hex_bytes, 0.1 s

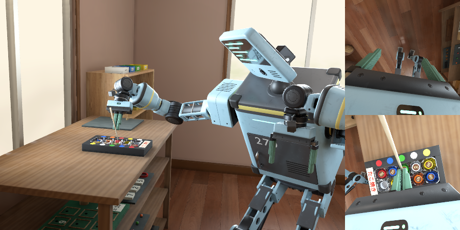R -241 349 1467, -8 88 -47, -99 0 16, 4. L 375 321 963, 0 100 -1, -76 1 65, 110. Base. Camera 453, 1 19 98, 100 -4 0

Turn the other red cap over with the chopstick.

8157F68397F87CE7F6FFF800800800800800800000800800800
